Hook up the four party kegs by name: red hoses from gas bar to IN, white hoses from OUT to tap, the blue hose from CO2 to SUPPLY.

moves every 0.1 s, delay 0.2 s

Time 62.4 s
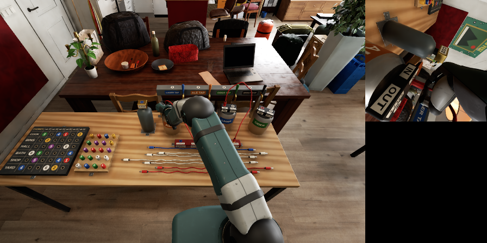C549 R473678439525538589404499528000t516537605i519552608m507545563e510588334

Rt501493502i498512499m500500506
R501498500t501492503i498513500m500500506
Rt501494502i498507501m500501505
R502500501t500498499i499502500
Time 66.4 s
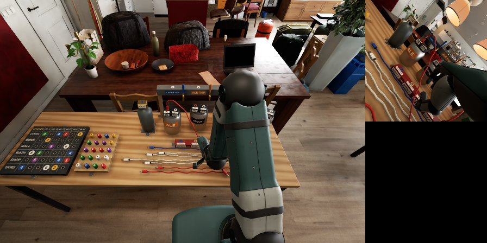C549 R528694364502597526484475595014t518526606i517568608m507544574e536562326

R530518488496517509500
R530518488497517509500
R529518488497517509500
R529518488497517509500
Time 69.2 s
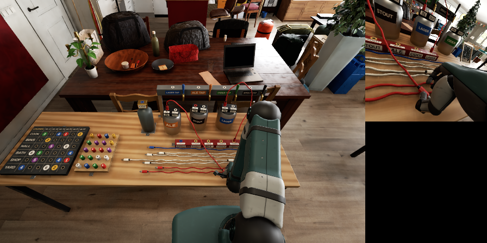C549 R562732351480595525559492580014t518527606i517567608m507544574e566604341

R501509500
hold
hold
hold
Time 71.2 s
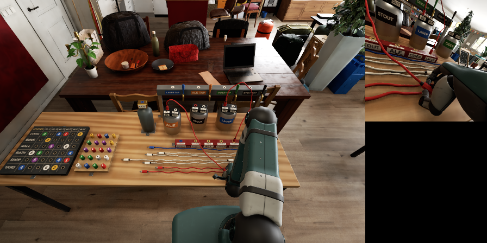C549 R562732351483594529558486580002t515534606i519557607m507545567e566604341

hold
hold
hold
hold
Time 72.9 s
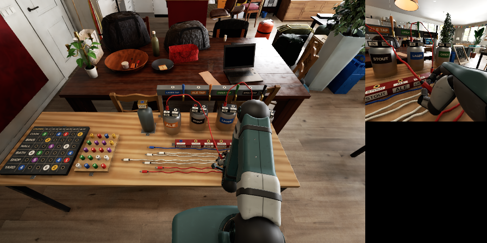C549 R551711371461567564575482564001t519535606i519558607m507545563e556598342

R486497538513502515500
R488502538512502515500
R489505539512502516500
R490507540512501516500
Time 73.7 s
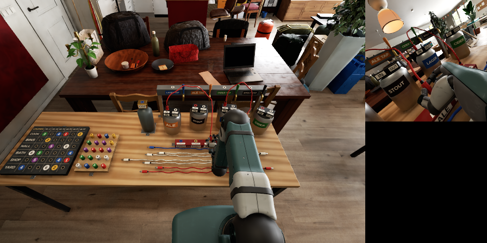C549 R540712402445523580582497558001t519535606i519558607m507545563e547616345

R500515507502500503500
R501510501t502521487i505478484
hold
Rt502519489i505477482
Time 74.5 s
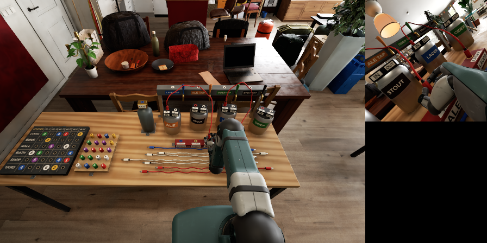C549 R539718407443515581582499558000t519536603i519558608m507545563e546625344

R504508502500501500500
R503510502
R501510500t502519490i505476481
R500507499
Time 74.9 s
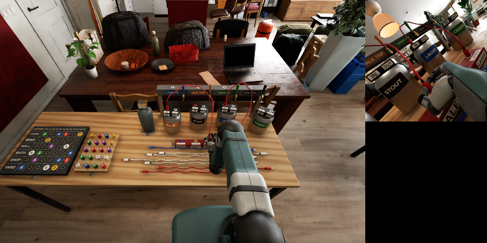C549 R540721407444515581582500557000t519536603i519558608m507545563e546627344

R500503499
R500501498501500498500
R500501496503500496500
R500500494504500494500
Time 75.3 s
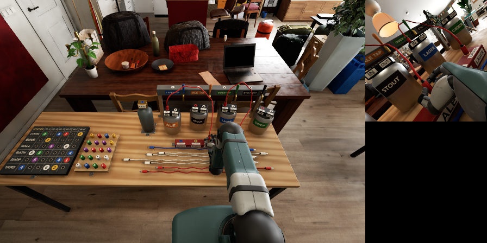C549 R540722407444515581582497557000t519536603i519558608m507545563e546629344

R499501493504500494500
R499505494
R500509496
R500509497t502519491i505476480
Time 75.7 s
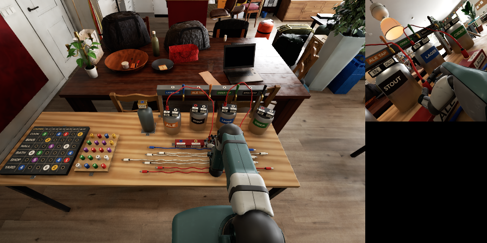C549 R540723405444515582581490557000t519536603i519558608m507545563e546632343

hold
hold
hold
R500502499t502514494i504481486
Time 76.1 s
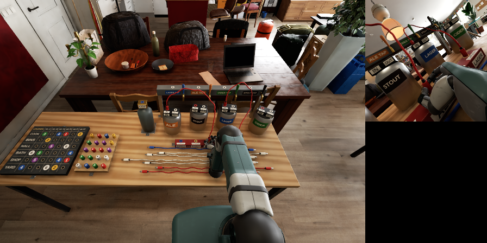C549 R540724405444515582581490557000t519536604i519558608m507545563e546633343

R501500500499500500500t500505498i501492496
R501497499495500499500t500499500i500501500
R501494498491500498500t500497501i500503500
R502489498489500498500t500495501i500504499
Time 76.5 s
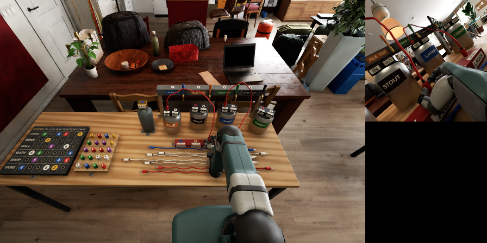C549 R540723405445518581581491557002t518535604i518559609m507545563e546631343

R502485497489500498500t500493501i500506499m500499505
R502487497488500498500t499494501i499505499m500498507
R501491499489500498500t499499501i499502500m500499509
R500495500493500499500
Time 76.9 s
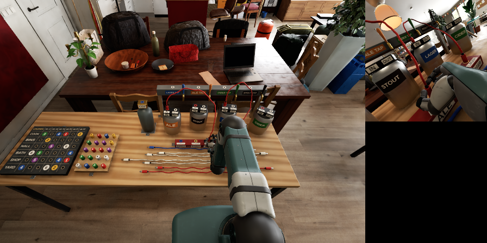C549 R541719404446534577581499558012t518527606i518566608m507543568e547617345

Ri500499500m500501504
hold
Rm500500502
hold
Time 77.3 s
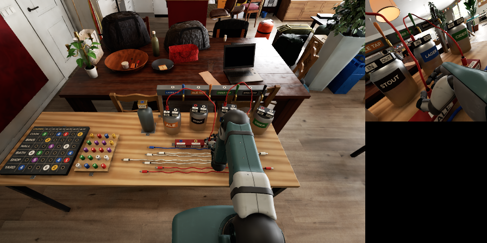C549 R541718404446537575581501558010t517529606i518565608m507544573e547613345

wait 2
Rt500501500i500499500
R500501499t500504500i500495500
R500502499
Rt500504500i500495500
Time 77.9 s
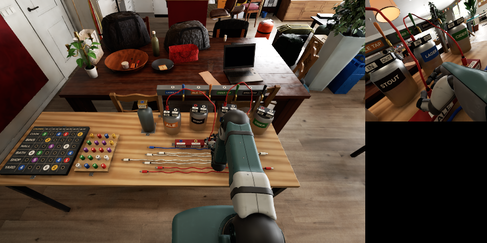C549 R541718404446537575581501558008t517530606i518564608m507543574e547613345

Ri500495500
Ri500495500
Rt500497500i501495500
R500501500t501503498i501495497m500500499
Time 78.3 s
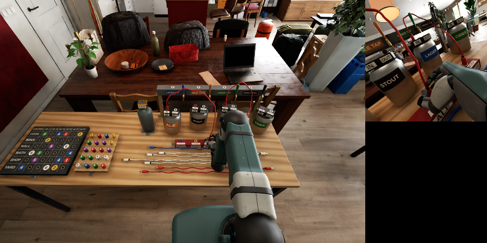C549 R541719403446537575581501558001t517534606i518558608m507543574e547613345

Rt502512493i503489491m500500497
Rt503521487i504483485
Rt503520488i504482487m500500497
R500501500t503519489m500500497
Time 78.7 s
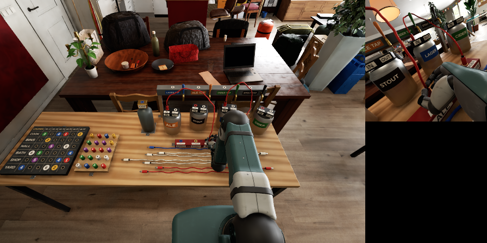C549 R541719403446537575581501558000t518537604i519554606m507543572e547614345

R500503499i504482488m500500497
R500507499t502520489i504481488m500500497
R500510500t503522486i505479485m500500497
R499515500m500500497
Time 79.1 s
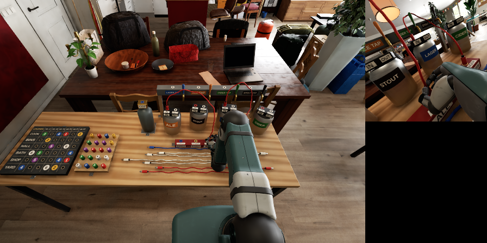C549 R541719404446537575581500558000t518538604i519554606m507543569e547615345

R498519499499500500500m500500497
R499519497m500500497
R501514496
R501510496498500500500m500501498
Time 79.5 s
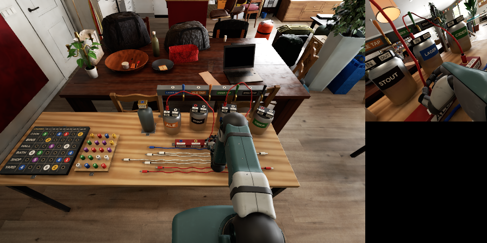C549 R541721405445536576581499559000t519538604i519553605m507543565e547617346

R500506497
R500505497
hold
hold
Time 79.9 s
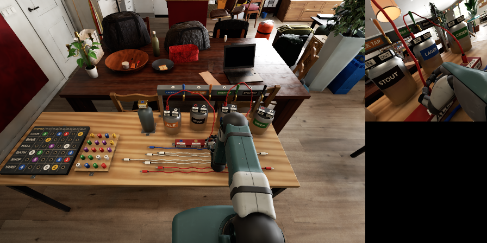C549 R541721404446538575581500559000t518537604i519553606m507544563e547616345

hold
hold
hold
R500502499t502521487i504481487m500500501
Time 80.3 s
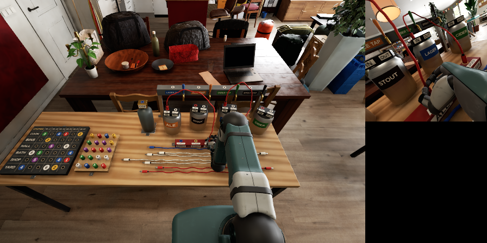C549 R541721404446537575581500559000t518537604i519553606m507544563e547616345

R501498499t501510496i502492494m500500504
R504497494500501500500t499496501i499507500m499499509
R508495488500502500500t499490502i498514501m499500508
R511490478499501496500t499489502i498514501m500500506
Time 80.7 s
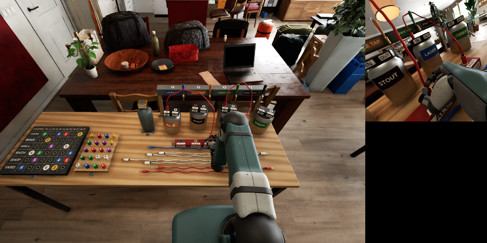C550 R542720403446538575581500558000t518536606i519555607m507544567e548615344

R511484471498500491500t500491502i499509501m500499503
R506481471496497486500t500496500i500502500m500500502
R501480475495495484500t500499499m500500502
R499480477494494483500
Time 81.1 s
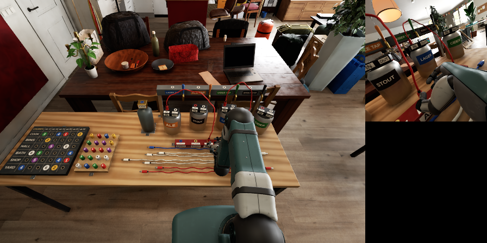C549 R546715393451546574581493559015t517526607i517568608m506543573e550607344

R498480477494493483500
R500481478494493483500
R503484479494494483500
R509489481494495483500
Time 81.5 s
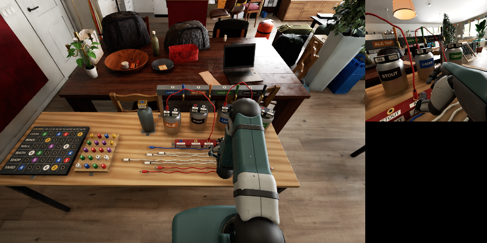C549 R546707383458564565571479567015t517526606i517568608m506543574e551594342

R514494483494495482500
R520499485493496482500
R524503486493497483500
R527505487492498483500
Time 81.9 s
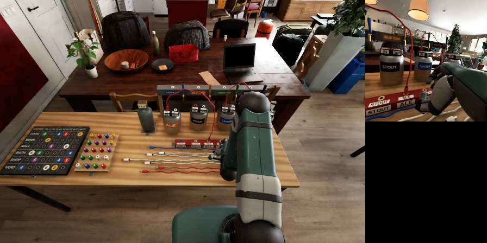C549 R553704375473578556560468574015t517526606i517568608m506543574e555587339

R528505488492497483500
R529505488491497483500
R530506486491497483500
R530506486491497484500
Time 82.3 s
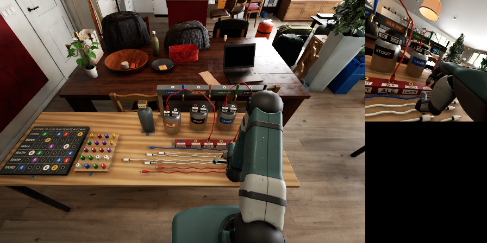C549 R565707369491589545548464580015t517526606i517568608m506543574e562584336

R530506487490496484500
R530506487489496484500
R530506487489496485500
R530507487489495485500
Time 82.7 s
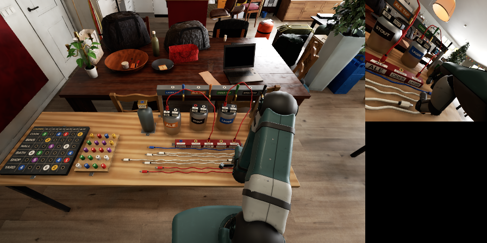C549 R578710363511594532535466587015t517526606i517568608m506543574e570583333

R531507487488495485500
R531507486488495486500
R531507486488494487500
R531507486488494487500
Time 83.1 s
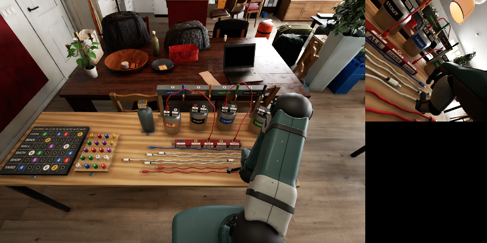C549 R591713357529594518522475594015t517526606i517568608m506543574e578582329

R531508486487493487500
R530513486488493488500
R527519488489494490500
R518527492492496494500
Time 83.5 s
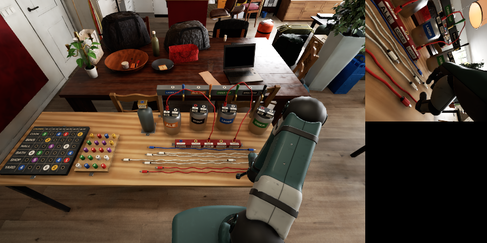C549 R605718351546588505508491599015t517526606i517568608m506543574e585583326

R510530496496498497500
R504526498
R501519499
R500510499
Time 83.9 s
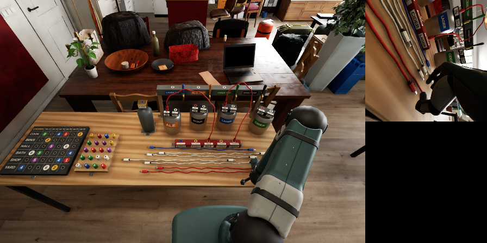C549 R609728349550587501505496600015t517526606i517568608m506543574e590593327

R499504500500500500500
hold
R500500500
hold
hold
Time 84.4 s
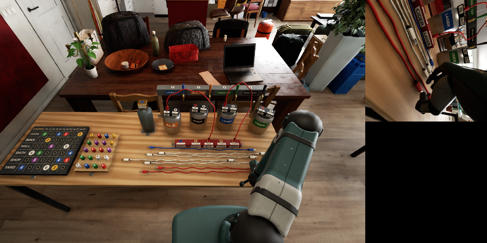C549 R609730349550587501505496600015t517526606i517568608m506543574e590596327

R500507504
R500514506t500505498i500495498m500500499
R500514505t500502500i500499500m499500500
R500509501500500500500t501507498i501493498m500500498
R499504493500501500500t500499501i500501501m500500501
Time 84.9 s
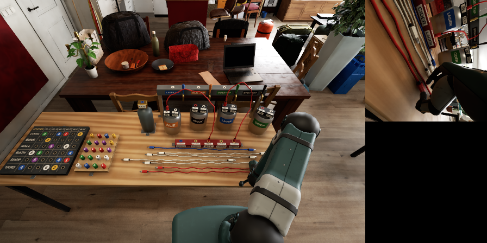C549 R609734351550587501505496600011t517528605i518565607m506543574e590600328

R499502488t501504499i501495499m500500499
R499504493500501500500t500497501i500503501m500500501
R500506501
Ri499504501
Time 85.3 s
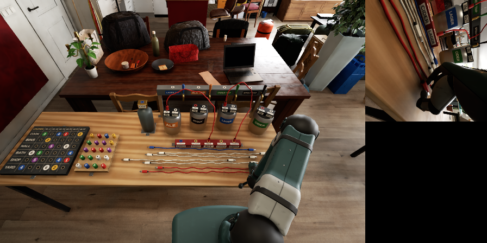C549 R609737348550587501506496600008t518530606i518564607m506543574e591602328

Ri499501501
R500501500
hold
Rt500501501i500497500
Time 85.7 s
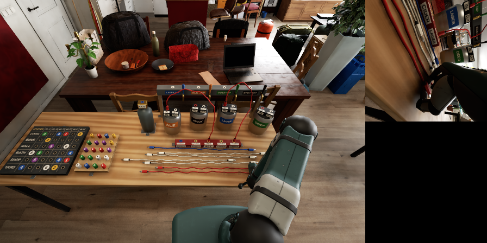C549 R609737348550587501506496600011t517528606i517566608m506543574e591603328

Rt500504501i501495500
hold
Ri501495500
Rt501502500i501495500
Rt501502500i501495500
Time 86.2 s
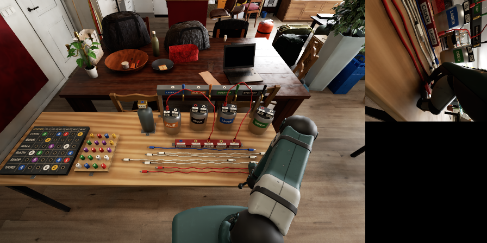C549 R609737348550587501506496600006t517531606i518562608m506543574e591603328

Rt501504497i501494497m500500499
Rt502514492i502486491m500500497
Rt503522486i504480485
R500498500t503523486i502479485m500500497
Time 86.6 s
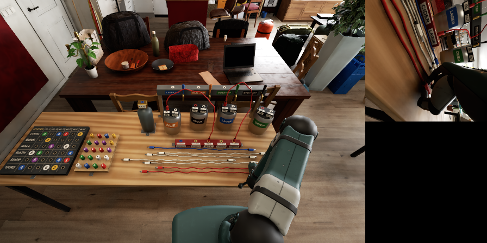C549 R609737349550587501506495600003t518533605i521558607m506543573e591603328

R499494499t504523487i500478486m500500497
R500489500t505520489i503479487m500500497
R500487500t504517491i503482489m500500497
R500490500t504513493i503485491m500500497
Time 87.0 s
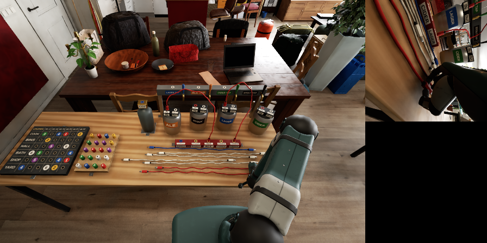C549 R609735348550587501506496600001t516535605i519558608m506543569e591600328

R501494500t502510495i502488493m500500497
Rm500500497
R500500500t502510495m500500497
hold
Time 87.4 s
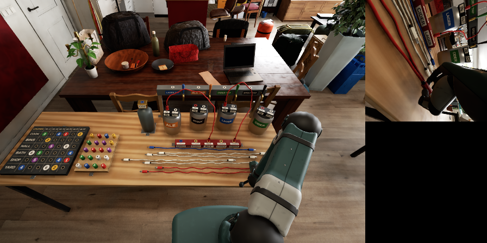C549 R609732349550587501506496600002t517534606i518559608m506543566e591597327

hold
Rm500502499
hold
hold
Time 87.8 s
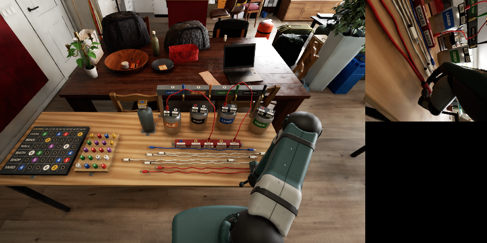C549 R609732349550587501506496600003t517534606i518559608m506545563e591598327

hold
R499500500500500500500
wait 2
R498494502501501501500
R495486504504503503500
R490473506507506506500
R487463509510508508500
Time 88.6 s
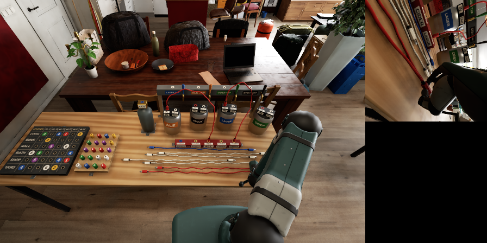C549 R608729349548588502508493599003t517534606i518559608m506545563e589595327

R485456510512509510500
R483455511513509511500t501513493i503486491
R483454511513509511500t502515491i504484489
R485455512513509511500t502518490i504482488
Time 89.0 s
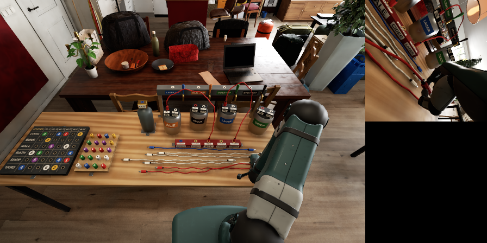C549 R601712354536592512521480596003t517534606i518559608m506545563e583580325

R491459514513509512500t503520488i505480486
R498463517512510512500t503522486i505478484
R507467520512511511500t504523485i505477483
R514471522512511511500
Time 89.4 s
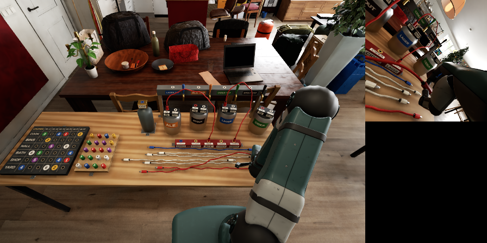C549 R597695360523594525538468587002t516535605i518558608m506545563e577566319

R520474524512511511500t505522486
R524475526512511511500
R525476525512511510500t505520487i504478484
R525476525512511511500t505517490i504481487m500500499
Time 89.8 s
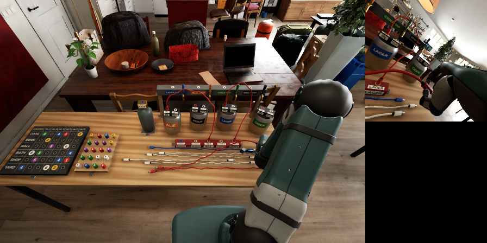C549 R604684370513592538557462573001t515536605i519559608m506545563e576560314

R524476525512511511500t504513493i503484490m500501498
R524477526512510511500t503509496i502488493
R523479527513509511500
R522482529513509511500m500499501
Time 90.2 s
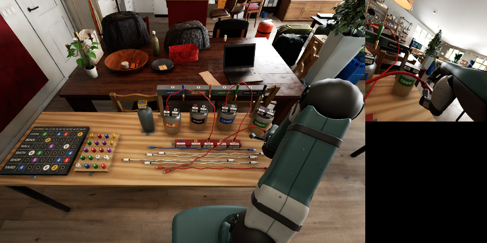C549 R615672383505584553575462554003t515535605i518559608m506546561e576557312

R520486532514508512500
R518490534514507512500
R515494537514506512500t503511494i502487492m500500501
R513498539514505512500t504514492i503485490
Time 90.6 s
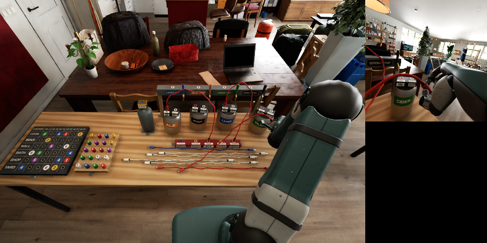C549 R622667396499574567585466539002t515535605i519559608m506545562e578561314

R511503541514505512500t504516491i503482489
R510506542514504513500t504518489i504481487
R508508544514504513500t505521488i505479485
R507509544514503513500t505523486i505477483
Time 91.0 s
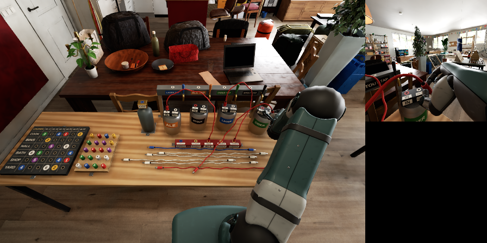C549 R626667413492559580593476527002t515535605i519558608m506545562e580571321

R507510545514503514500
R507511544514503514500
R506514539512502512500t506522486
R506516532510502510500
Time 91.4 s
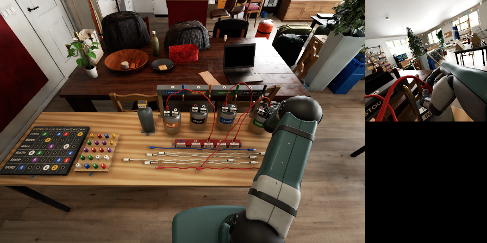C549 R628670433485539591598490520002t514535605i518558608m506545562e581587330

R504516519506501506500
R502515507
R501510500t506521487i505478484
R501504499500500500500t505517490i504481487m500500499
